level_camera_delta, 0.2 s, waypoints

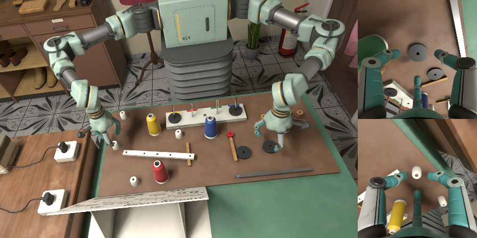R -378 797 598, 0 100 0, -30 0 95, 50, tips 0 -33 147, 29 16 147, -28 16 147. L 260 805 548, 0 100 1, 6 1 -100, 80, tips 0 48 146, 41 -24 146, -42 -24 147. Base. Camera 878, -9 76 64, 99 12 0

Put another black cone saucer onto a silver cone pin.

R500500500500500500501t500500500i500500500m500500500 L499511500500500500494t500495500i496502500m504502500
